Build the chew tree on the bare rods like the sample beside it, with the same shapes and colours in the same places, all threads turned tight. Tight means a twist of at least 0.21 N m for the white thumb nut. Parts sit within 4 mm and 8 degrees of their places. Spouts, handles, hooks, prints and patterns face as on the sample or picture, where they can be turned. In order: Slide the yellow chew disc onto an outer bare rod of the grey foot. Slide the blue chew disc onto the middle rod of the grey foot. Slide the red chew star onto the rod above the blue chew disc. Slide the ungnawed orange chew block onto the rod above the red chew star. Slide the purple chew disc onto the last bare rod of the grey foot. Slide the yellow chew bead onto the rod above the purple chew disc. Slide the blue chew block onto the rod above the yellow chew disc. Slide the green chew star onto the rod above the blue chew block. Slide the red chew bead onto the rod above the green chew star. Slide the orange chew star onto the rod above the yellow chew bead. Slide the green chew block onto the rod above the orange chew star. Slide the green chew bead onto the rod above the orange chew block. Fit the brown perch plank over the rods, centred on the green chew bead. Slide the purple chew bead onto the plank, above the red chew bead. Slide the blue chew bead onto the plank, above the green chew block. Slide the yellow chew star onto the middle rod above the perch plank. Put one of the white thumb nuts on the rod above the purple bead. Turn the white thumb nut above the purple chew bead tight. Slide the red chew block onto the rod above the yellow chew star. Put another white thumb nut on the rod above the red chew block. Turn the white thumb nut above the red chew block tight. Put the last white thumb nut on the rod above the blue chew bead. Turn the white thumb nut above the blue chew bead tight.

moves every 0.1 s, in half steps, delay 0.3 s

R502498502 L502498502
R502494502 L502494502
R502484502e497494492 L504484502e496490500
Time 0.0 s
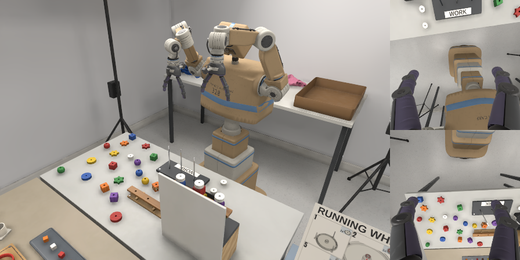C530 R474629582500600500574500433126t500426646i500574647e483562639 L524613539500600500426500567126t500575646i500426647e579557568

R502470502e495482489 L504470502e496474498
R504456502e495468487 L504458502e492462499
R504448502e503464486 L502448504e485462504
R502440502e512460485 L501436506498500502500e497454508
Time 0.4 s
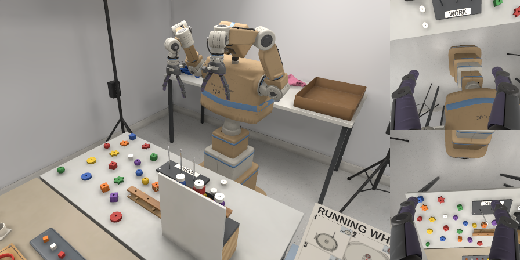C530 R474627582500600500574500433126t500426646i500574647e483562639 L524611539500600500426500567126t500575646i500426647e578556569

R502444502e507460489 L504440504e499454506
R502448502e505458490 L506442505e502454502
R502450502e505458492 L504444504500500500500e500454500
R502452502e505458494 L504446504e500456502
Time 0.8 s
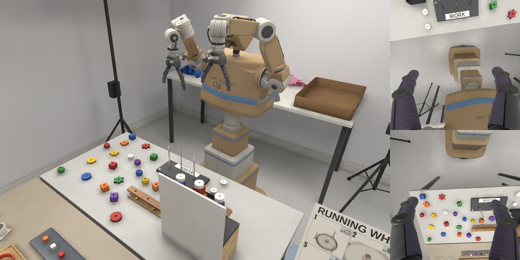C530 R474616582500600500574500433126t500426646i500574647e483554637 L524600539499600499426500567126t500575646i500426647e578547570

R502452502e502456496 L504446502500500500500e498454500
R502452502e502456496 L504446502e498454500
R502448502e504454496 L504444502e500454502
R502450504e502456496 L504448504498500500500e498454502
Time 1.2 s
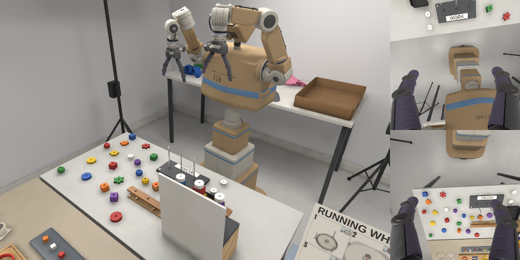C530 R474606582500600500574500433126t500426646i500574647e484544636 L525589540498600499426500567126t500575646i500426647e579537571

R502454504e502458496 L504450504e496456502
R502460502e496460498 L504454502e490460499
R502468502e488464499 L502464502e491464493
R502482502e490480497 L502482502e493480493
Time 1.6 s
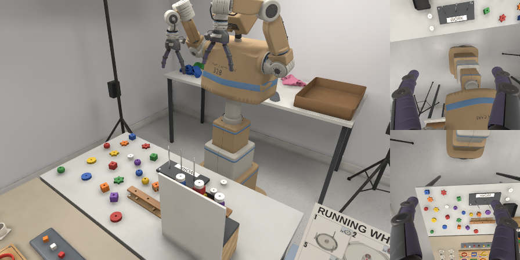C530 R474596582500600500574500433126t500426646i500574647e485534636 L525579540498600498426500567126t500575646i500426647e580527571

L502494502
hold
hold
hold
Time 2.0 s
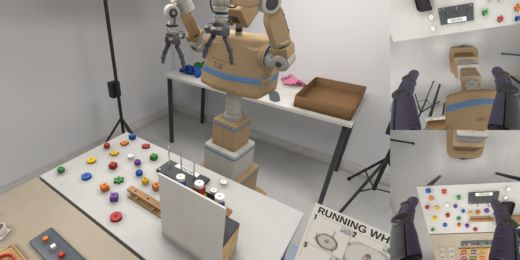C530 R474591582500600500574500433126t500426646i500574647e483527637 L525573540498600498426500567126t500575646i500426647e579519571

hold
B502499504
B506498513
B512496527
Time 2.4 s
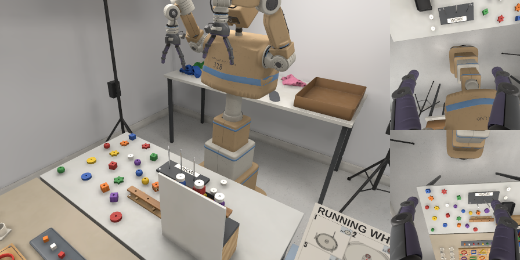C530 R474591582500600500574500433126t500426646i500574647e483527637 L525573540498600498426500567126t500575646i500426647e579519571

B519494540
B525492553
B530491563
B533490572
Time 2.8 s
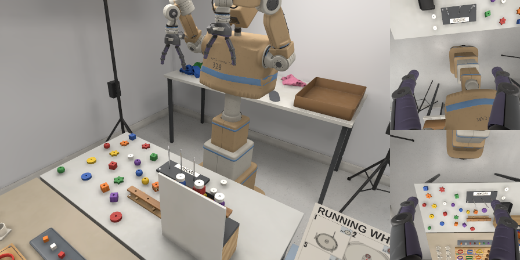C530 R474591574500600500579500438126t500426646i500574647e479527628 L528573536498600498421500562126t500575646i500426647e579519570

B536490577
B538489581
B538489580
B536490578
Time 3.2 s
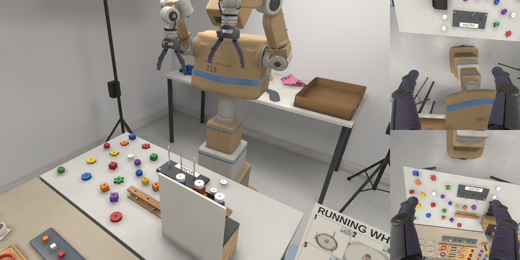C530 R475591550500600500589500455126t500426646i500574647e470527605 L536573523499600498411500546126t500575646i500426647e580519567

B534491572
B530491564
B525492553
B520494543
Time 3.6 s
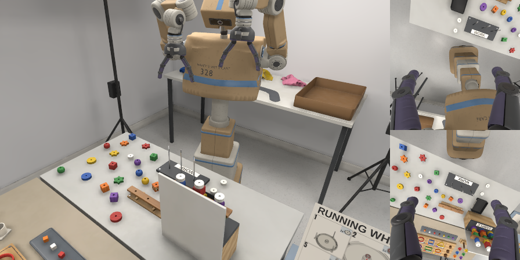C530 R483591524500600501597500476126t500426646i500574647e466527577 L548573511499600498403500525126t500575646i500426647e581519563

B513496528
B507497515
hold
hold
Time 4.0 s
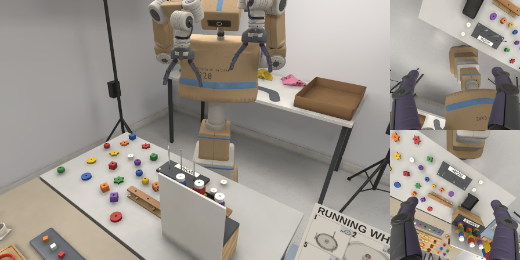C530 R490591511500600500599500487126t500426646i500574647e466527563 L556573506500600497401500513126t500575646i500426647e583519562

hold
hold
hold
hold
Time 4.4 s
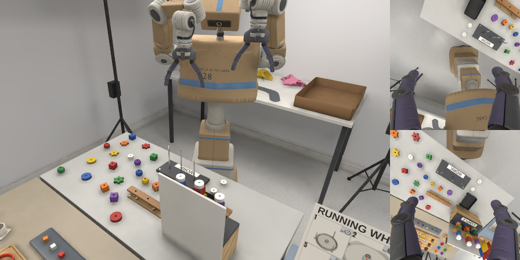C530 R491591510500600500599500489126t500426646i500574647e466527559 L557573506500600497401500512126t500575646i500426647e583519562

hold
hold
R475516509498502500500t500508500i500492500e460500498 L526504503
R446536512498504500500t500512500i500488500e421498504 L552510500
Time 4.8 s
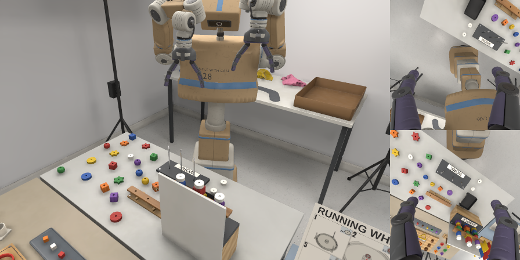C530 R490591509500600500599500489126t500426646i500574647e466527559 L557573505500600497401500512126t500575646i500426647e582519561

R422554516498506500500t500511500i500489500e396500511 L577514496
R411564521496508500500t500508499i500490499e394508513 L589518496
R409568522494510501500t500506500i500489500e396520511 L593528496
R409568522494512501500t500505500i500489500e404530510 L583536495
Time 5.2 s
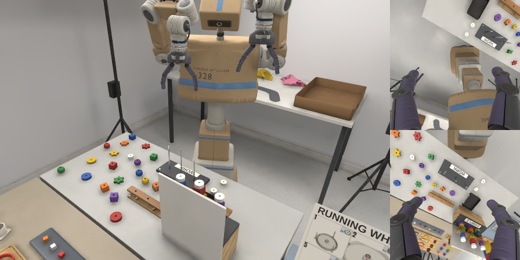C530 R481598511500600499599500486109t500437646i500563647e453527561 L565575504499600497401500512126t500575646i500426647e591518561

R409568520492514501500t500506500i500488500e405540508 L561542495e561514474
R407568520492516503500t500507500i500489500 L536540498500496498500e545518471
R405570520490520503500t500508500i500489500 L516524500500476500500
R405570522489522505500t500508500i500495500 L504508502500452500500
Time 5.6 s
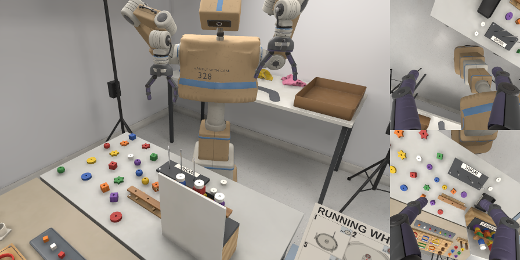C530 R465610515499600496598500480092t500443646i500551647e437530563 L581581503499600497401499512126t500575646i500426647e604517560

R407568522487524505500t500508500i500495500 L500498504500424502500
R409568522487526507500t500508500i500496500 L500498504500404502500e495506489
R411568523485530506500t500508500i500497500 L502498502500394502500e492500497
R411570521485530508500t500504499i500488498e443564526 L502498502500390502500e490498499
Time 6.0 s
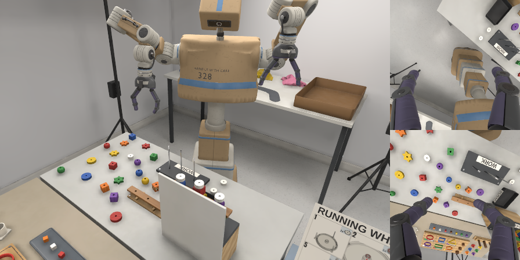C530 R446625518496599489594500466072t500453646i500541647e418540567 L584586502500600498401499489126t500575646i500426647e611520555

R411568521487530511500t500503500i500499500e449568525 L502498504500390502500e494500495
R409570520487530511500e453574525 L502500504502388504500e496502496
R409568518487530511500e459572530 L502498502502390504500e494500497
R411570519487528511500e465574530 L504498502500390504500e494500497
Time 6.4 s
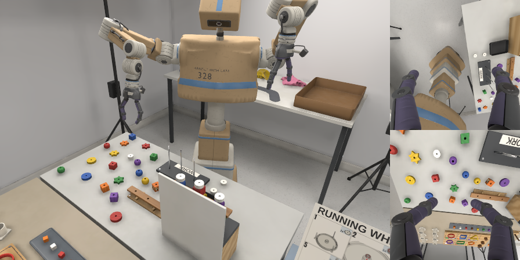C530 R424642522487597480584500445055t500461646i500533646e402555575 L584585502500600497443498418126t500575646i500426647e611520555

R411572519489526511500e468574535 L504498502500390502500
R414572517491524509500e474578533 L504498504500390502500e497504494
R414572515493520509500e480572536 L504498502500390504500e494500497
R412574517493518509500e486562535 L502498502500388504500e494500499
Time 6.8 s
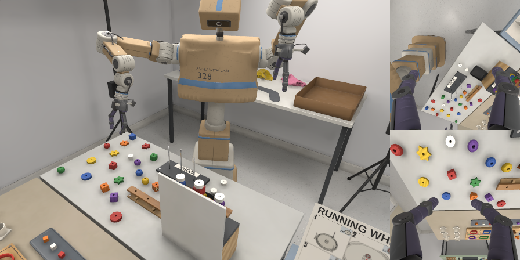C530 R405657526477594476571500430058t500462646i500537647e394570583 L584585502500600497517497401126t500575646i500426647e611521554

R416572517493514507500 L502500502502390504500e494500495
R414574515493512507500 L504500502502392504500e494498497
R418576513495510506500e499534512 L504500502500412502500
R422578514495508506500 L504498502500430502500
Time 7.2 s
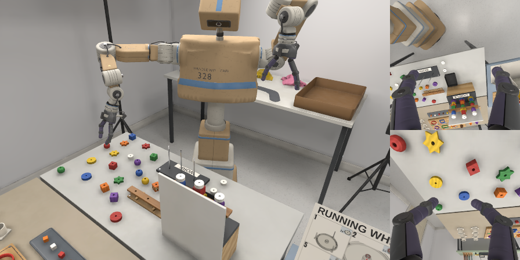C530 R387673530469592476561500421058t500462646i500537647e391583590 L583585502500600497582499443126t500575646i500426647e611520555

R443568510496506504500 L502498502500462502500e494502497
R465554504
R488528501 L504498504500498500500
R498508500
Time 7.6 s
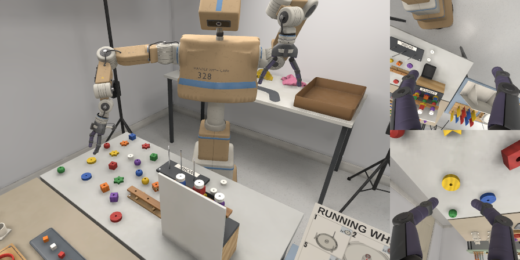C530 R371689533464590477556501417058t500462646i500537647e391589591 L583586502500600497599500488126t500575646i500426647e611521554

hold
hold
hold
hold
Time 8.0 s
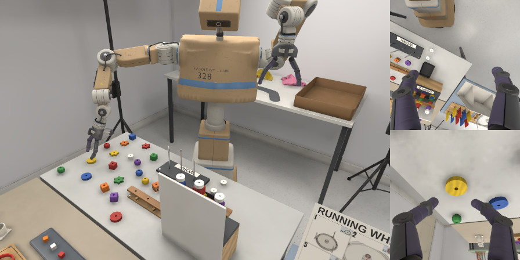C530 R369693533464590476556500417058t500462646i500537647e391591590 L584585502500600497599500489126t500575646i500426647e611520555

R504494502 L504498504
L506498505
hold
R504494500
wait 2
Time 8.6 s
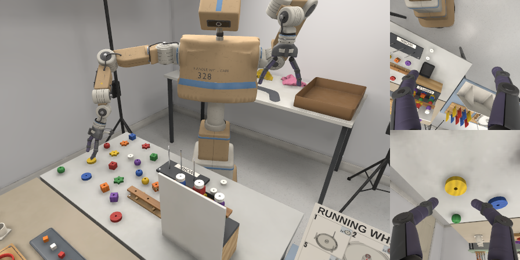C530 R369693533464590476556500417058t500462646i500537647e391590590 L584585502500600497599500489126t500575646i500426647e611520555

R502510502
R504522502
R504528504
R504528502
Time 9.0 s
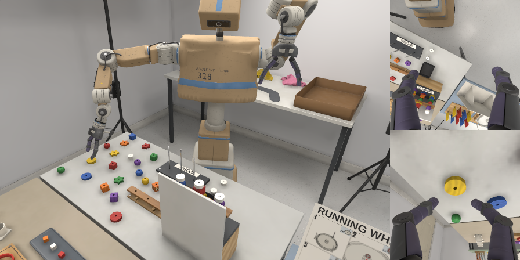C530 R370694532464590476556500417058t500462646i500537647e391591589 L584585502500600497599500489126t500575646i500426647e611520555

R502524502
R502518502
R502510502
hold
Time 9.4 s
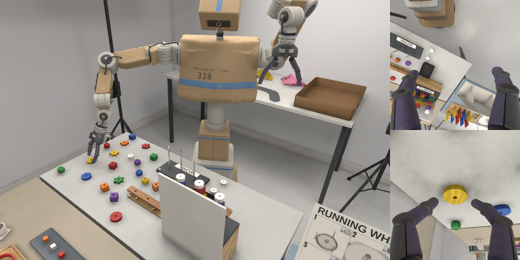C530 R370700533464590476556500417058t500462646i500537647e392593587 L584585502500600497599500489126t500575646i500426647e611520555

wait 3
Rt500506500i500494500
Rt500502500i500498500
Rt500506499i500490498
Rt500505500i500495500
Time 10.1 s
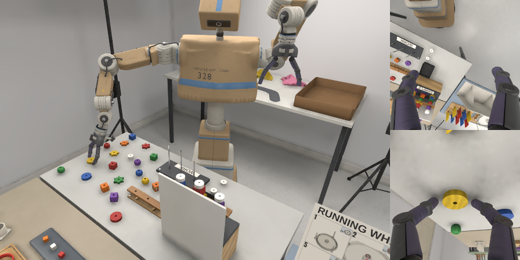C530 R370702533464590476556500417058t500462646i500537647e393595585 L584585502500600497599500489126t500575646i500426647e611520555

Rt500505500i500495500
Rt500504500i500497500
Ri500495499
Rt500508498i500486497
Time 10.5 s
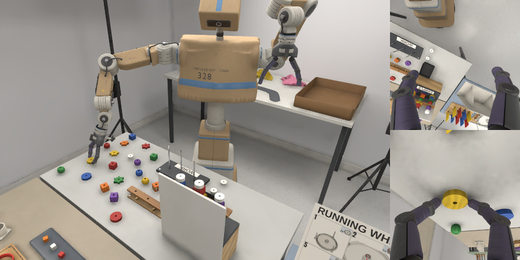C530 R370702533464590476556500417044t500469646i500530646e393595586 L584585502500600497599500489126t500575646i500426647e611520555

Rt500513496i500479494
Rt500514496
R504490502t500516496i500479494
R506466501t500515496
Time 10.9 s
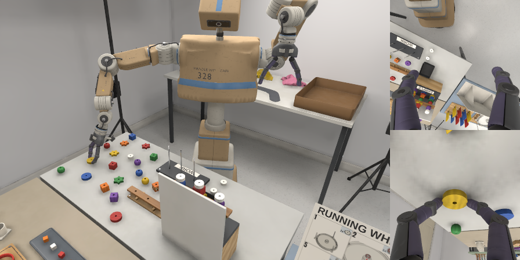C530 R370702533464590476556500417040t500471646i500527646e393595586 L584585502500600497599500489126t500575646i500426647e611520555

R510434499
R527410495500498502500i500478493 L504498504
R547400489500496502500
R568410481500494500500
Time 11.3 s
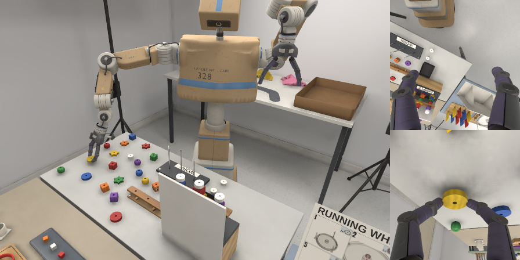C530 R370698533464590475556500417039t500472646i500527646e392593587 L584585502500600497599500489126t500575646i500426647e611520555

R587424475500492500500
R602444471502490500500
R610460470502490500500
R612468470502488500500
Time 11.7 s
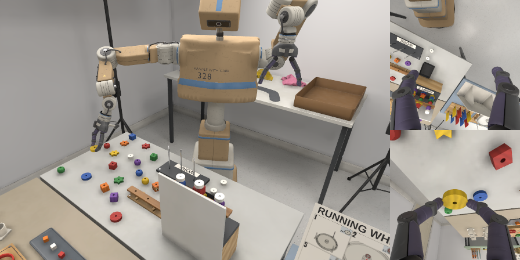C530 R383678529465590473559499419039t500471646i500527646e391587591 L584585503500600497599500489126t500575646i500426647e611520555

R614470470500484500500e531484415
R614468468500482500500e542474408
R616466470500482500500e555460401
R614464470500480500500e564450406
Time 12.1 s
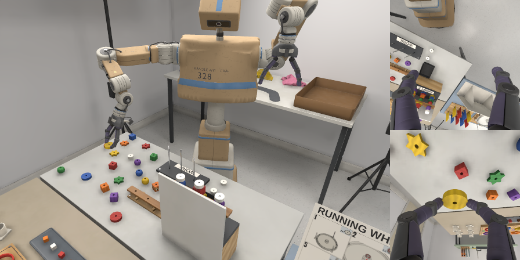C530 R405672522467590471566500425039t500471646i500527646e395584577 L584585502500600497599500489126t500575646i500426647e611520555

R610464472502478500500e574446413
R612464472502478500500e579448422
R610464472500478498500e586446433
R610466472500480498500e585456443
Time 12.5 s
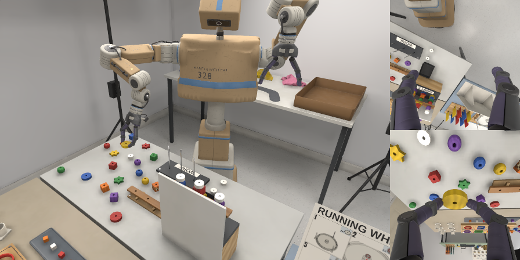C530 R428665515471590466576500435039t500471646i500527646e407575558 L584586502500600497599500489126t500575646i500426647e612520555

R610468472500480500500e590458449
R614472470500480500500e595460456
R614474468500482500500e597472462
R612480470500486498500e590490470
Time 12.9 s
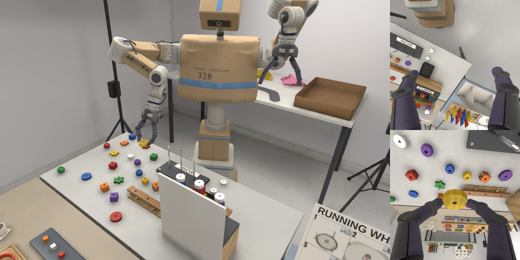C530 R450659509476590463585500447039t500471646i500527646e425565545 L584585502500600497599500489126t500575646i500426647e612520555

R614486470500486498500e589496473
R614492470500488500500
R612496470500490500500
R612506470500492498500
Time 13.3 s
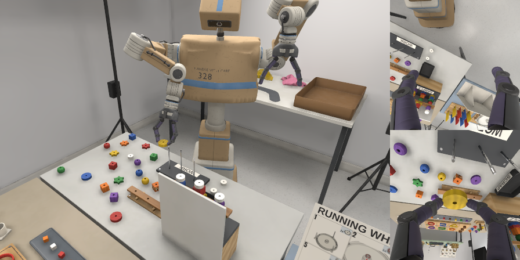C530 R470655502480590461590500456039t500471646i500527646e440561540 L584585502500600497599500489126t500575646i500426647e611520555

R604516473498494498500
R577530480498494500500
R545538489
R519526496
